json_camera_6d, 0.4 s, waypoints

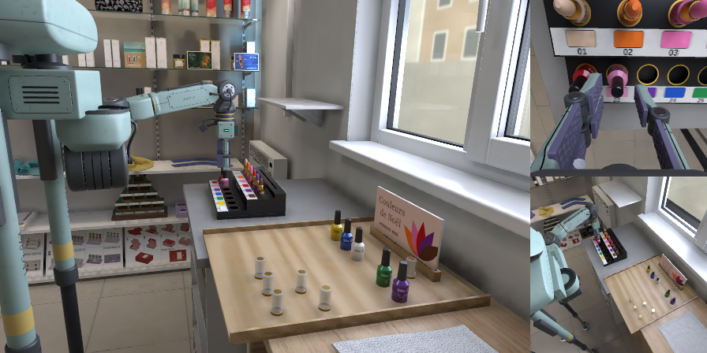R -138 -44 1328, -2 97 25, 22 25 -94, 35. Base. Camera 402, 2 -97 -25
{"arm": {"position": [-0.138, -0.044, 1.328], "rotation": [0.976, -0.037, 0.215, 0.218, 0.251, -0.943], "gripper": 0.035}, "base": [0.000, 0.000, 0.000]}

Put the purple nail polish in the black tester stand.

{"arm": {"position": [-0.097, -0.065, 1.253], "rotation": [0.978, -0.032, 0.206, 0.207, 0.256, -0.944], "gripper": 0.035}, "base": [0.000, 0.000, 0.000]}
